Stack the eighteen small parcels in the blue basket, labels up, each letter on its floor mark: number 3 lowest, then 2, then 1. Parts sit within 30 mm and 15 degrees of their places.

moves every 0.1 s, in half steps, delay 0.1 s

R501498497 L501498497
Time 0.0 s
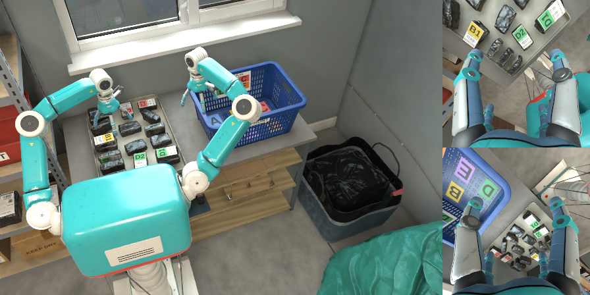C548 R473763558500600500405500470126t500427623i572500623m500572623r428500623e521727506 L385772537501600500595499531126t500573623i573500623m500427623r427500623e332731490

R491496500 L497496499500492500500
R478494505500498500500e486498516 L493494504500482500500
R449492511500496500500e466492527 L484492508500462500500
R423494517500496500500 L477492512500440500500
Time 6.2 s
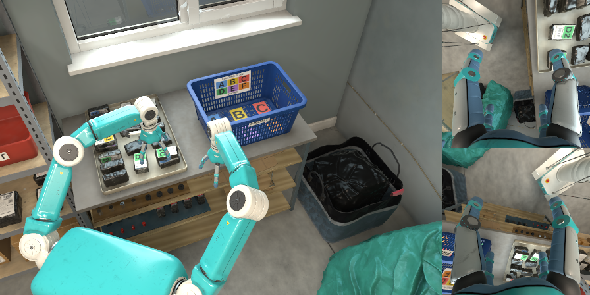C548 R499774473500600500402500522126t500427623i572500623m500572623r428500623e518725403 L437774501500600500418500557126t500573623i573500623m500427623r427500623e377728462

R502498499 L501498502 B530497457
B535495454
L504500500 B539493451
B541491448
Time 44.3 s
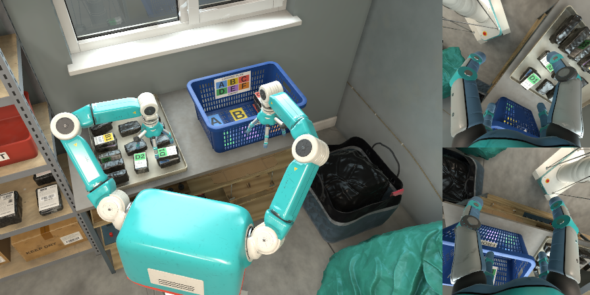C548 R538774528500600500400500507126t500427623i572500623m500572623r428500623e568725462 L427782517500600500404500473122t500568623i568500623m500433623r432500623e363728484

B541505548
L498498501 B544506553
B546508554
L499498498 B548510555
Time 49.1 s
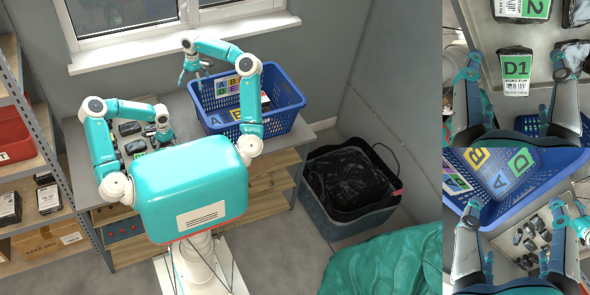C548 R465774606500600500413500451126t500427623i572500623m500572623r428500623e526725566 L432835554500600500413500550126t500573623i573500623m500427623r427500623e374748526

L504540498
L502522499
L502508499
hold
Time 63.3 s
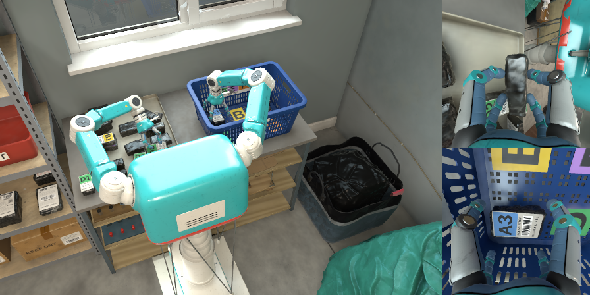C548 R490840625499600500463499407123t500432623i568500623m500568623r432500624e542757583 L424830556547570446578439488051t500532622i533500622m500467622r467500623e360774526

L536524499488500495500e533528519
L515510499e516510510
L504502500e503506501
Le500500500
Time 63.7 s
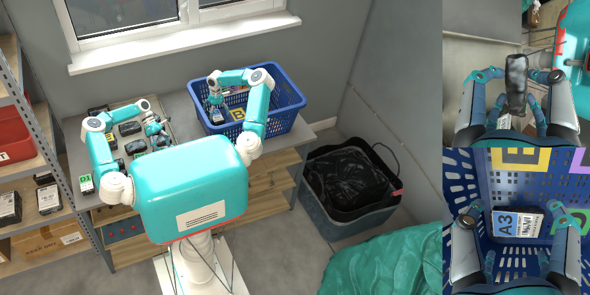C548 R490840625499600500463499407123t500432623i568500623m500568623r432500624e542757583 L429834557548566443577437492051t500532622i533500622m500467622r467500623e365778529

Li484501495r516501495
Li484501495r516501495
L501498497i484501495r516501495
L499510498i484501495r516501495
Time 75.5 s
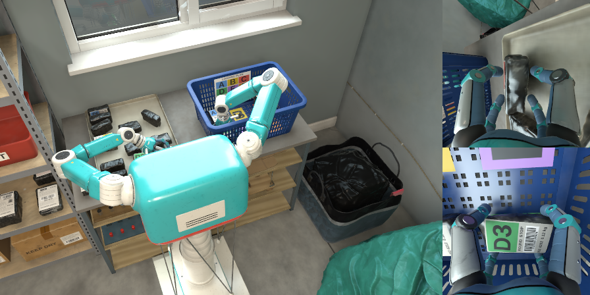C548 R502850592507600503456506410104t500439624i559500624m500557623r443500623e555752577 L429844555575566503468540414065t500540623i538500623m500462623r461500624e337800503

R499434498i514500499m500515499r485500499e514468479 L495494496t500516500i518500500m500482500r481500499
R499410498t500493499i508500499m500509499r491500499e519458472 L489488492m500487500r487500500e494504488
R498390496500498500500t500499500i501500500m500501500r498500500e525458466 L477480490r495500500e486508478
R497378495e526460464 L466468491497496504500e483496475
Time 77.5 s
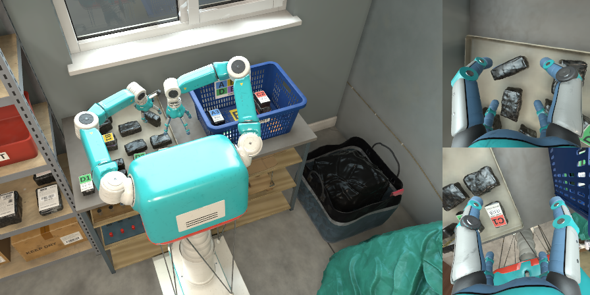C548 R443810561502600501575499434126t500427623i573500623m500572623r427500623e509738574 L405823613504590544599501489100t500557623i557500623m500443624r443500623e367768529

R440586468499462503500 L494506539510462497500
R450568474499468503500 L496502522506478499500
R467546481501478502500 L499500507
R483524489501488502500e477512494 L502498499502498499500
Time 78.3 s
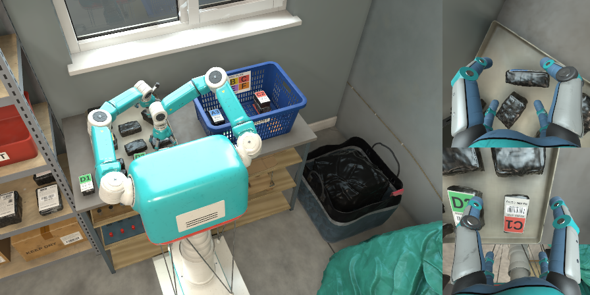C548 R430830554500600500592500460126t500427623i573500623m500572623r427500623e494748574 L403825621493587549599499515100t500557623i557500623m500443624r443500623e373770532

R501504497500502500500 L502504499500502500500
R501518497500506500500 L502518499500504500500
R500540496500512500500 L502540499500506500500
R498560492500516500500 L502562499500510500500
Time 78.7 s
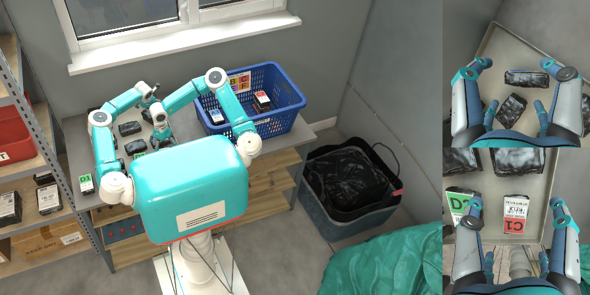C548 R430833554500600500590500457126t500427623i573500623m500572623r427500623e493751574 L404828621494587549599499513100t500557623i557500623m500443623r443500623e372773532

R498568492500514500500 L502568499500510500500
R500562496503510501500 L502562499500506500500
R501546497503506501500 L502546499500504500500
R501528497 L501528497
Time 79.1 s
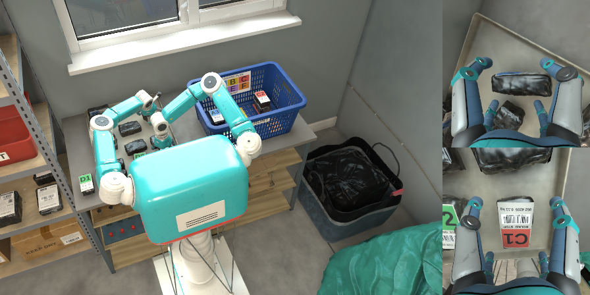C548 R429847553500600500586500449126t500427623i573500623m500572623r427500623e489757574 L404843621497587549600499507100t500557623i557500623m500443624r443500623e373781532

R500514500 L499512498
hold
R501498497
hold
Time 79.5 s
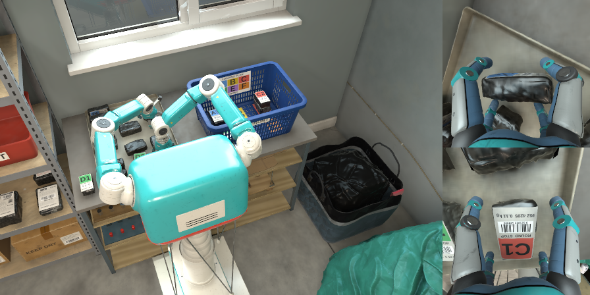C548 R429850553500600501586500448126t500427623i573500623m500572623r427500623e488759574 L404846621497587549600499506100t500557623i557500623m500443624r443500623e373782532

hold
R500498500t500509500i491500500m500491500r509500500 L502498499t500490500i492500500m500507500r508500500
R500500500t500512500i488500500m500487500r512500500 L502500499t500487500i488500500m500511500r511500500
Rt500511500i488500500m500488500 Li488500500m500511500r511500500
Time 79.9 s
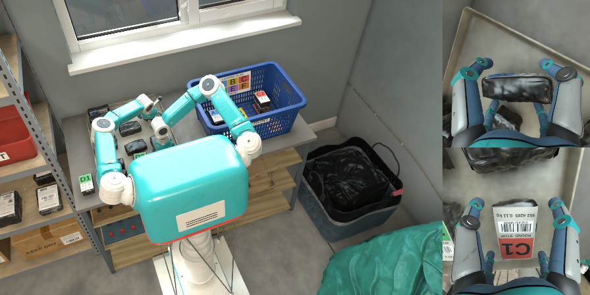C548 R429850553500600501586500448117t500435624i565500624m500565624r435500624e488759574 L404846621497587549600499506088t500550623i551500623m500448624r448500623e373782532

R501498497t500509500i489500500m500489500r509500499 L499498498t500494500i488500500m500511500r512500500
Rt500506500i489500500m500489500r510500500 Lt500497500i488500500m500511500r512500500
Rt500505500i496500500m500495500r510500500 Lt500497500i488500500m500512500r512500500
Rt500494500i496500500m500502500r504500500 Lt500509500i488500500m500512500r498500500
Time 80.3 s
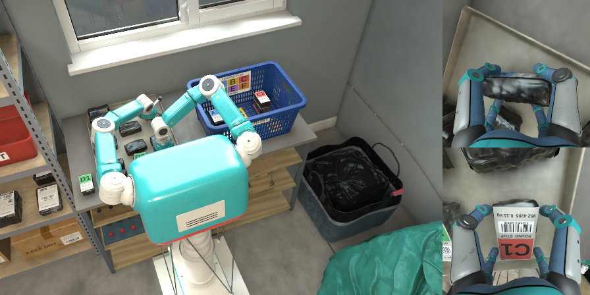C548 R429850553500600501586500448099t500443624i555500623m500555623r444500623e488759574 L404846621497587549600499506070t500544623i539500623m500460624r459500624e373782532

Rt500499500i493500500m500493500r506500500 Lt500498500i497500499m500503499r503500499
R502488499t500506501i484500500m500483500r515500500 Lt500490498i490500497m500510497r512500497
R502476499t500514501i477500499m500475499r523500499 Lt500482497i481500494m500519494r521500495
R505454502500504500500t500513501 Lt500485498i478500494m500522494r521500495
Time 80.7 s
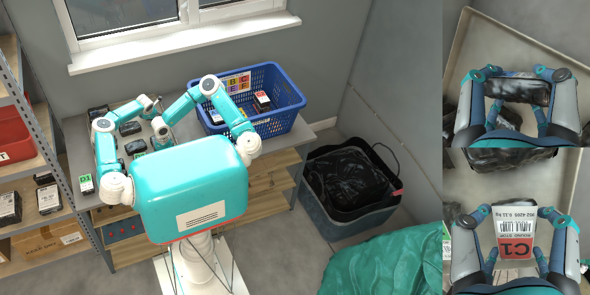C548 R430848553500600501586500448098t500442624i551500623m500553623r445500623e489758574 L404846621497587549600499506063t500539622i537500623m500462623r462500623e373782532

R511432508500510500500i481500499r523500499 Lt500491499i478500494m500521494r520500495
R525412518500518500500 Lt500493499m500521494
R540398529498526501500 Li480499494r519499495
R551392537498532501500e577434500 L502494499i480499495r519499495
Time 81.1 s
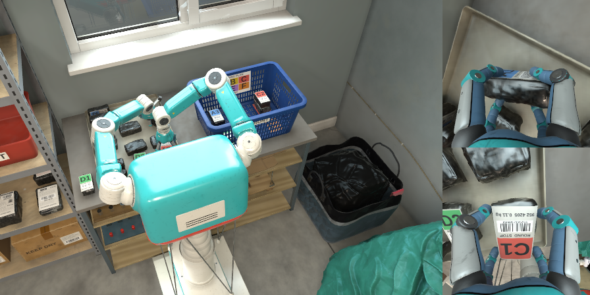C548 R435831557500600500578500438098t500442624i551500624m500553623r445500623e499747575 L404846621497587549600499506061t500537622i536500623m500463623r463500623e373782532

R555388541500538500500 L502488499i480498495r519498495
R557386540500540500500 L501472497501496502500i481498495r519498495
R560386541499540498500 L501456497503492501500i480498495m501520494r518498495
R562390545499542498500 L500450500508476503500i480498495m501520494r518497495
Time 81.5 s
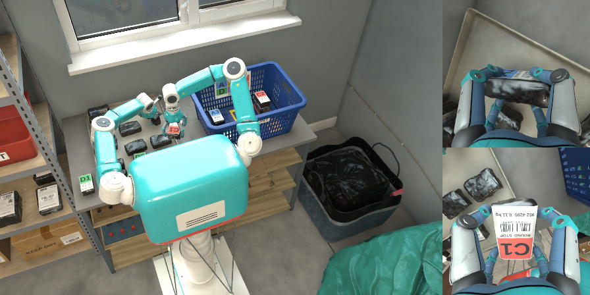C548 R447807567500600500557500418098t500442624i551500624m500553623r445500623e517734573 L404841621496587549600500509061t500537622i536500623m500463623r463500623e373779532

R565400547500544500500 L501456502515460503500i480497495m501520494r518497495
R576422555500550500500 L504470503524444503500i480497495m501520494r518497495
R588446565500558500500e580486481 L504484503534432500500i480497495m501520494r518497495
R597470574500566500500e581496483 L502494504542430498500i480496495m501520494r518496495
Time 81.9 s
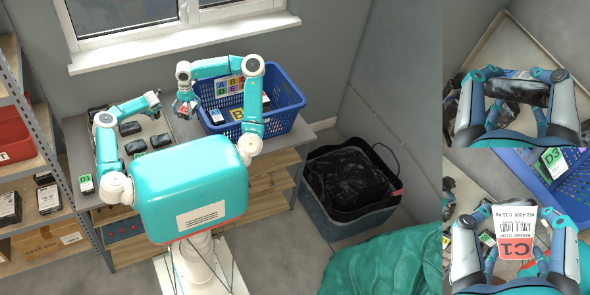C548 R463790579499600500521500402098t500442624i551500624m500553623r445500623e535729569 L404835622473577557588496547060t500537622i536500623m500464623r463500623e379775534

R603486577499570498500 L501498502548432497500i480496494m502520494r518496495
R606496578499572498500m499479499 L502500504553440497500i480496494m502520494r518496495
R606504578502572499500m499479499 L504506503550448496500i480496494m502520494r518496495
R603516577502570499500m499479499 L501508502541464497500i481496495m502520494r518496495
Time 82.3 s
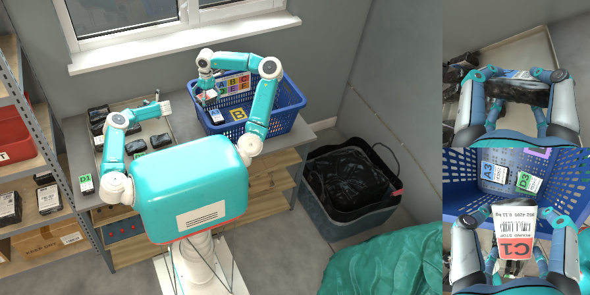C548 R486789597499600500468500405098t500442624i551500624m500553623r445500623e552732566 L403835624446556563559471575060t500537622i536500623m500464623r463500623e390780536

R602524575499570498500m499479498e548522493 L500506500528478497500i481495495m502520494r518495495
R600532574499570498500m498479498e540522495 L499502498512490498500i481495495m502520494r518495495
R599538573502568499500m498479499e535524498 Li481495495m502520494r518495495
R599542573502568499500m498479499e528526501 Lt500494499i481495495m502520494r518495495
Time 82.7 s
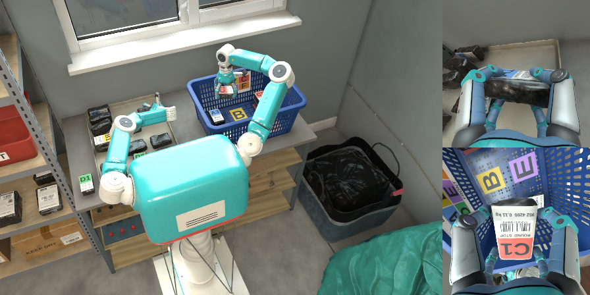C548 R508797614500600499424499435098t500442624i551500624m500553623r445500623e562737565 L403836624441548564551461577060t500537622i536500623m500464623r463500623e393783536

R600540574502568499500m498479499e519528506 L501498497500500500500i481495495m502520494r518495495
R599540573500568500500m498479498e510528511 Li481495495m502520494r517495495
R599540573500566500500m498479498 Li481495495m503520494r517494495
R599540573501566497500m498479498 Li481494495m503520494r517494495
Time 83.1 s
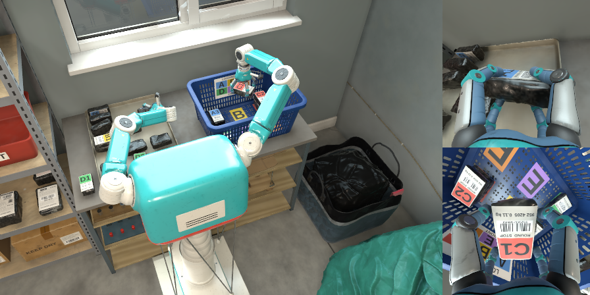C548 R529806631499600499402499481098t500442624i551500624m500553623r445500623e564744568 L403837624441548564551461577061t500538622i536500623m500464623r463500623e393784536

R599540573501566497500m498479499e492546529 Li481494495m503520494r517494495
R591536567502564499500m498479499 Li481494495m503520494r517494495
R583532560502558499500m498479499 Lt500495499i481494495m503520494r517494495
R562520545502542499500m498479498 Li481494495m503520494r517494495
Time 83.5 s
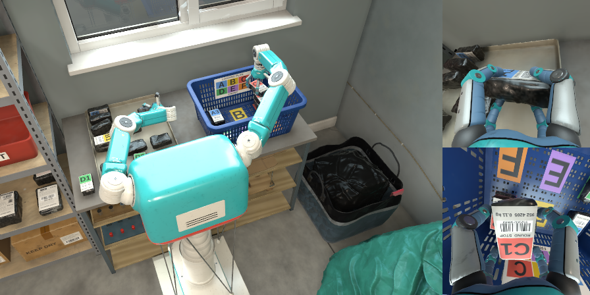C548 R549815646500600499404500529098t500442624i551500624m500553623r445500623e561754575 L403837624441548564551461577061t500538622i536500623m500464623r463500623e393783536

R539512527502526499500m497479498 Li481494495m503520494r517494495
R520502512502512499500m497479498 Li481494495m503520494r517493495
Rm497479499 Li481493495m503520494r516493495
Rm497479499 Li481493495m503520494r516493495
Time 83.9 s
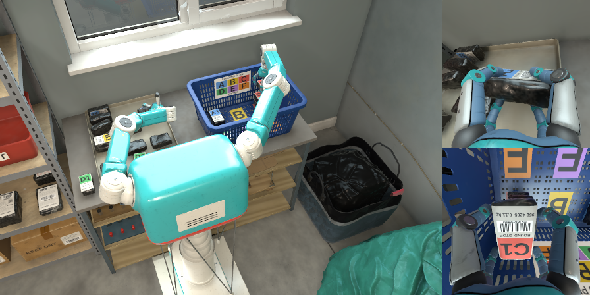C548 R555817650500600499408500540098t500442624i551500624m500553623r445500623e558758578 L403837624441548564551461577061t500538622i536500623m500464623r463500623e393783536

R499496498m497479498 Li481493495m503520494r516493495
R501500497m497479498 L502498499i481493495m503520494r516493496
R501512497m497479498 L502510499i481493495m503520494r516493496
R500526496497500499500m497479498 L501522497t500496500i481493495m504520494r516493496
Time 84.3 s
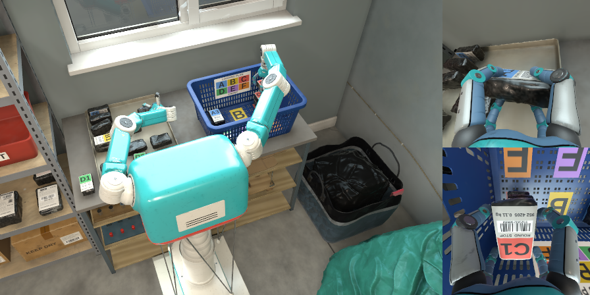C548 R555819650500600500408500540098t500442624i551500624m500553623r445500623e558759578 L403838624441548564551461577061t500538622i536500623m500464623r464500623e393784536

R500540496m497479498 L501532497i481493495m504519494r516493496
R500544496m497479498 L499536498i481493495m504519494r516493496
R502532495t499512501m497479498 L499526498i481493495m504519494r515493496
R501514497t499512501m497479498 L502512499i481493495m504519494r515493496
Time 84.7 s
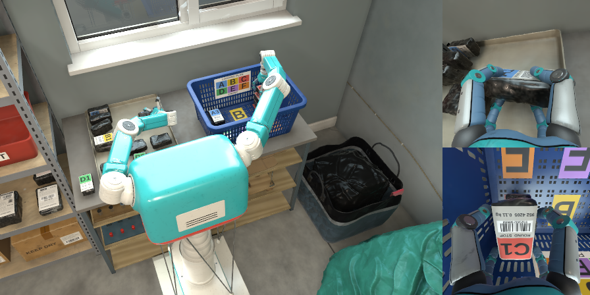C548 R555828649501600498408501540098t500442624i551500624m500553623r445500623e559762578 L403845624441548564551461577061t500538623i536500623m500464623r464500623e395790536

Rm496479498 L501502497i481493495m504519494r515493496
Rm496479498 Li481493495m504519494r515493496
Rm496479498 Li481493495m504519494r515493496
Rt499512501m496479499 Li481493495m504519494r515493496
Rt499509501i486500499m497484499r517500500 Lt500496499i486495496m503515496r511495497
Rt500503500i495500500m499495500r506500500 Lt500499500i495498499m501505499r504498499
Rt500499500i501500500m500501500r499500500 L501496497t500501500i501500500m500499500r499500500
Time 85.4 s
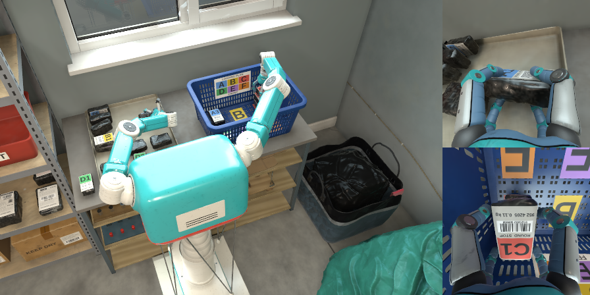C548 R555828649500600498408501540098t500442624i551500624m500553623r445500623e559762579 L403846624441548564551461577061t500538623i537500623m500464623r464500623e396790536

Rt500498500i502500500m500502500r498500500 L501494497t500502500i502500500m500498500r498500500
R499494498t500497500i503500500m500503500r497500500 L501494497t500504500i503500500m500497500r497500500
R499486498t500496500i504500500m500504500r496500500 Lt500505500i504500500m500496500r496500500
R499474498500500500500t500489499i516500500m500514500r487500500 L503496496t500512500i514500500m500486500r486500500
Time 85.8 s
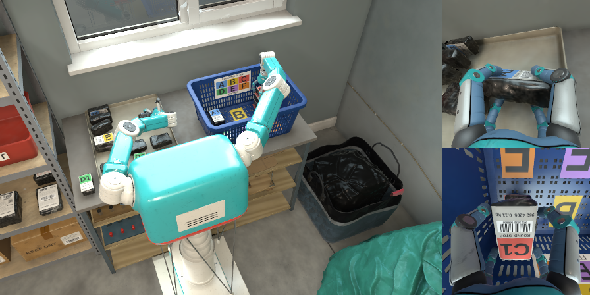C548 R554828649500600498408501540104t500439624i554500624m500556623r442500623e559762578 L403846623441548564551461577067t500541623i539500623m500460623r461500623e395790536

R491456491500494500500t500489500i519500500m500517500r485500500 L503492494t500516500i518500500m500479499r479500499
R476442481499486503500 L503490489t500512500i514500500m500485499r485500500
R450440465499472503500t500497500m500506500r496500500 L507482478i508500500m500493500r493500500
R427444450499460503500 L511474465r496500500
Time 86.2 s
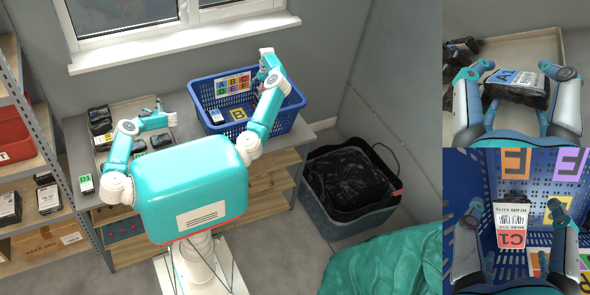C548 R551819647500600498406500533126t500427624i573500623m500573623r427500623e561755575 L404845622441548564551461577100t500556623i555500623m500443623r445500623e393788536

R410452441500450504500e520454469 L507458449498500496500r499500500e462448502
R402458434501444506500e513458473 L499446433495500494500
R399460431501442506500 L480438418487500489500
R396462430501444506500 L462436409483500484500
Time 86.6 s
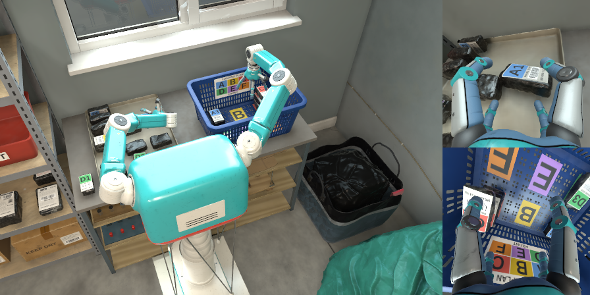C548 R530809634497600498400497494126t500427623i573500623m500573623r427500623e564746569 L404836610443552563550462578100t500557623i557500623m500443623r442500623e381774534

R396462430501444506500 L447438403479500482500
R399460431501442506500 L441442400475498479500
R397460432501442506500 L437446397475498477500
R397462432503444505500 L435448396475500477500
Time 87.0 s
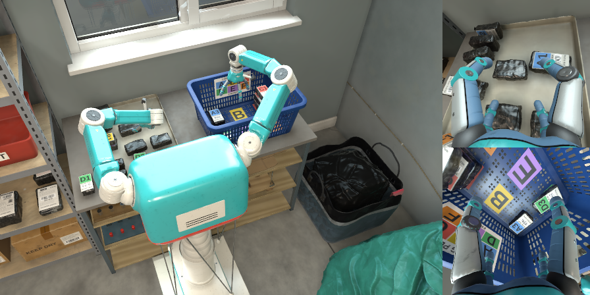C548 R508801619494600497412494452126t500427623i573500623m500573623r427500623e561741568 L393824589451569553545468583100t500557623i557500623m500443623r443500623e358761522

R397466432503444505500e462474504 L434452395475500477500e405456408
R396470430504442507500e455474505 L434458395473500478500
R396476430504442507500 L434462395472500476500
R396480430504442507500 L433466393474500475500
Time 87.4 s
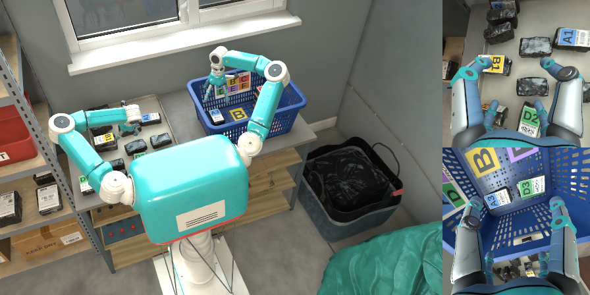C548 R485794603491600497441493420126t500427623i573500623m500573623r427500623e552736570 L379815566465585539540477588100t500557623i557500623m500443623r443500623e338753500

R393484429505442506500 L433470393474500475500
R392488428506442508500 L432474391472500476500
R395496428506442508500 L434480390472500476500
R399508431505442506500e421494508 L435486392473498478500
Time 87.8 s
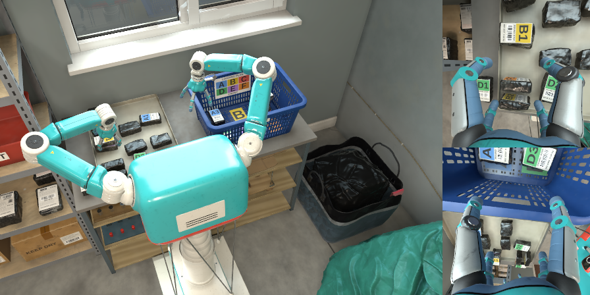C548 R462792588488599497482494402126t500427623i573500623m500573623r427500623e536734573 L365809542482596521537487592100t500557623i557500623m500443623r443500623e326753472

R400526435507446505500 L438490399475498479500
R404542437508448507500 L445494411478500480500
R410556439506450508500 L460498435484500486500
R411564442507450505500 L474500459489500492500
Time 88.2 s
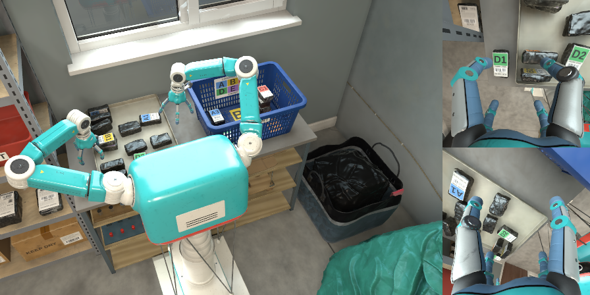C548 R440799574485599496523500403126t500427623i573500623m500573623r427500623e518737575 L352808521497600504536497593100t500557623i557500623m500443623r443500623e325755451

R411568442507450505500 L488500481494500497500
R410570441508452507500
R413568442508452507500
R413566442508452507500 L500496500500500500500
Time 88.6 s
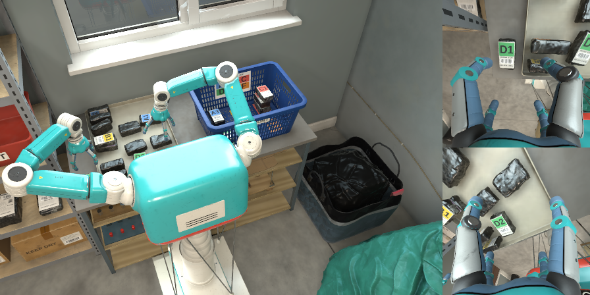C548 R420815561483598496557506418126t500427623i573500623m500573623r427500623e497746574 L350808517500600500536500593100t500557623i557500623m500443623r443500623e325755449

R419562443508456507500
R429556451509462504500 L501498497
R448540464506472503500
R467524476504482503500
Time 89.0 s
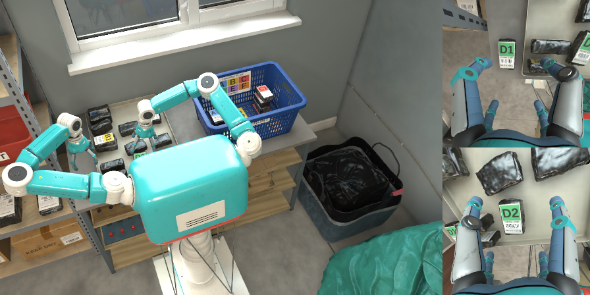C548 R404828549481598495580513441126t500427623i573500623m500573623r427500623e481756569 L350808517500600500536500593100t500557623i557500623m500443623r443500623e325755449

R486510490502490504500
hold
hold
hold
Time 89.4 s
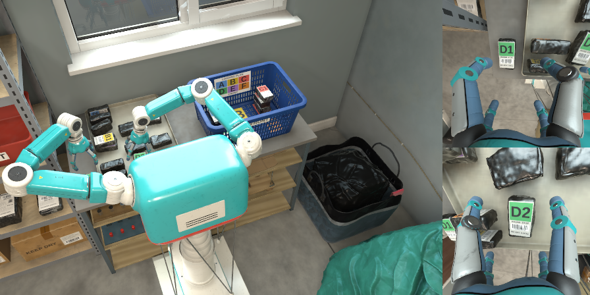C548 R400831548480598495583515446126t500427623i573500623m500573623r427500623e479758568 L350808517500600500536500593100t500557623i557500623m500443623r443500623e325755449

hold
hold
L500498500
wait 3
R500510496500502500500
R498528492
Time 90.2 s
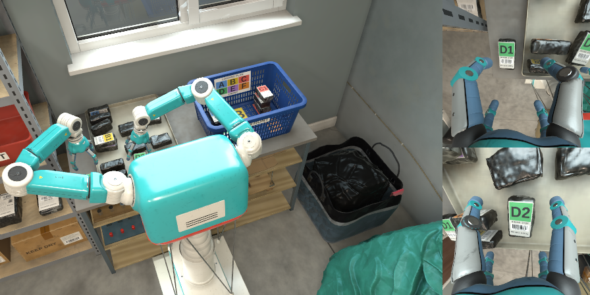C548 R400831548479598495583515446126t500427623i573500623m500573623r427500623e479758568 L350808517500600500536500593100t500557623i557500623m500443623r443500623e325755449

R497552486502504499500
R499566485502504499500e478524489
R499566489
R500556496500502500500
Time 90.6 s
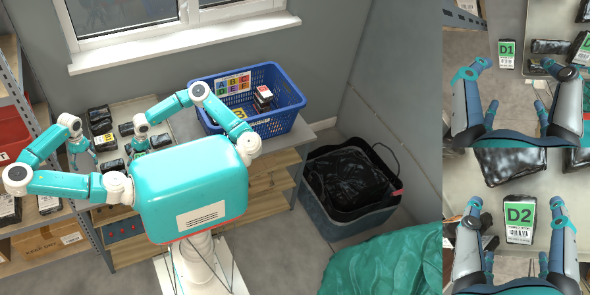C548 R400843545480598496582515444126t500427623i573500623m500573623r427500623e475764566 L350808517500600500536500593100t500557623i557500623m500443623r443500623e325755449

R501538497
R502522499
R502508499
hold
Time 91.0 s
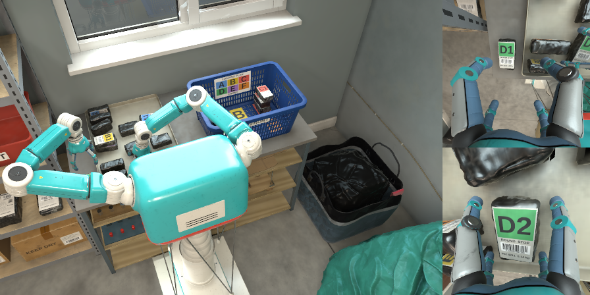C548 R400851545480598496581514444126t500427623i573500623m500573623r427500623e474767566 L350808517500600500536500593100t500557623i557500623m500443623r443500623e325755449

hold
R499498498t500509500i491500500m500491500r508500500 L496510497t500508500i508500500m500492500r493500500
R499500498t500512500i487500500m500488500r512500500 L490524498500502500500t500509500i509500500m500491500r492500500
Rt500511499r511500499 L482544496500504500500
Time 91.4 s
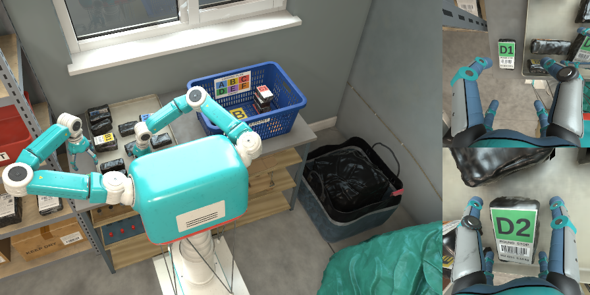C548 R400851545480598496581515444124t500432624i568500624m500568624r432500624e473768566 L349810517500600500536500593108t500561623i560500623m500440624r440500623e325756449

Rt500509499i491500499m500500499r510500499 L477560494500504500500t500503500
Rt500496500i501500500r503500500 L475570495500504500500
Rt500500502i493500502m500490502r506500502 L476568497500506500500e496506497
Rt500507503i483500502m500479502r513500502 L482550496e498504501
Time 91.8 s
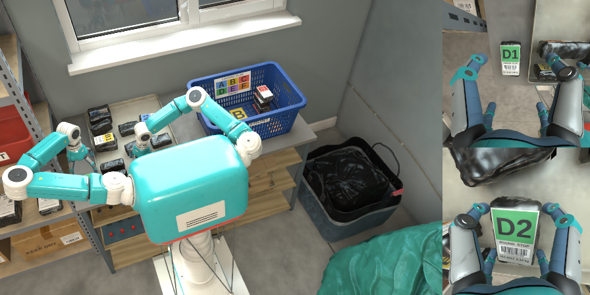C548 R400852545480598496581514444116t500437623i562500623m500565623r441500623e473768566 L344824516500600500539500592118t500566623i565500623m500434623r435500623e324758448

R502496499t500514502i477500501m500475501r522500501 L489530497
R502490499t500514502m500478502 L495514498
R502480499
R508460503
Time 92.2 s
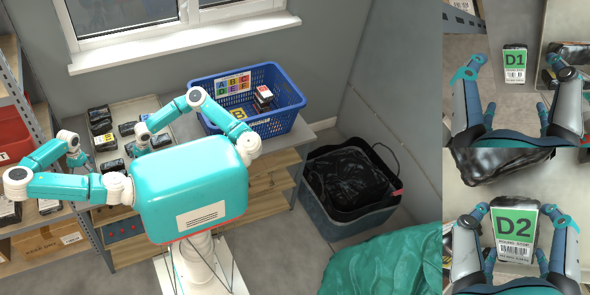C548 R400851545480598496581514444110t500438624i559500624m500561624r443500624e474767566 L341830516500600500540500592118t500566623i565500623m500434623r435500623e324759448

R520440508
R541426517500498500500
R561420527500496500500 L502498499
R580416537500496500500
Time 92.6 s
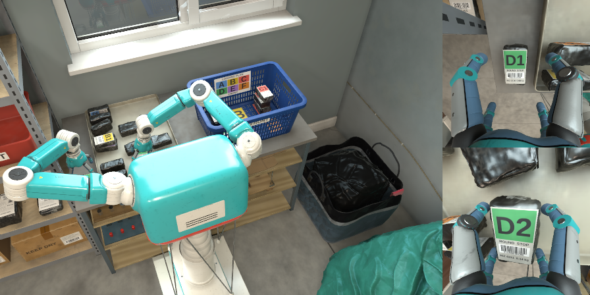C548 R406838548480598496582515444111t500438624i559500624m500561624r443500624e484756571 L342830516500600500540500592118t500566623i565500623m500434623r435500623e324759448

R591416541499496498500
R596418542499494498500
R596418542499494498500
R597416544499496498500i480499500m499478501r520499500
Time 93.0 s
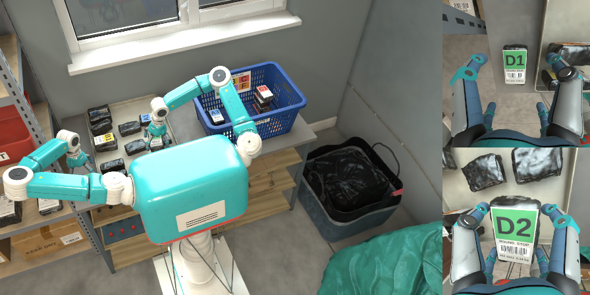C548 R426820557480598495584514447111t500438624i559500624m500561624r443500624e507746577 L342830516500600500540500592118t500566623i565500623m500434623r435500623e324759448

R596416542500496500500i480499500m499478501r520499500
R596418542500494500500i480499500m499478501r520499500
R597420544499494498500i480499501m499478502r520499501e608478487
R600424545499494498500i480499501m499478502r520499501
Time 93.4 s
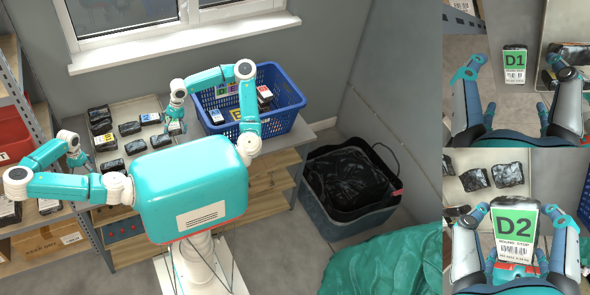C548 R447803567480598495586515451110t500438624i559500624m500561624r443500624e532740577 L342830516500600500540500592118t500566623i565500623m500434623r435500623e324759448

R605434545i480498501m499478501r520498501
R609452549501496497500i480498501m499478501r520498501
R613470552501494497500i480498501m498478501r520498501
R614492551499494498500i480498501m498478501r520498501e596522468
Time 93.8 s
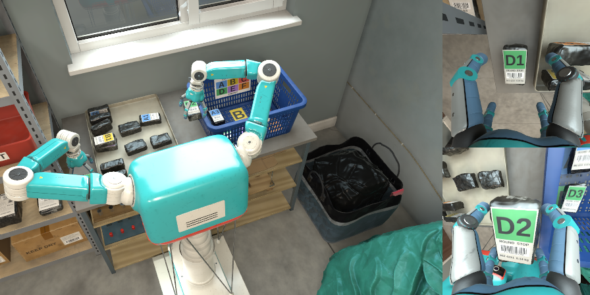C548 R470791578481598494588514454110t500438624i559500624m500561624r443500624e555742571 L342830516500600500540500592118t500566623i565500623m500434623r435500623e324759448

R614510549500494500500i480498500m498478501r520498500e590526464
R600538545500494500500i480498500m498478501r520498500e575532470
R583566538i480498500m498478501r520498500
R560594528501496497500i480498501m498478501r520498501
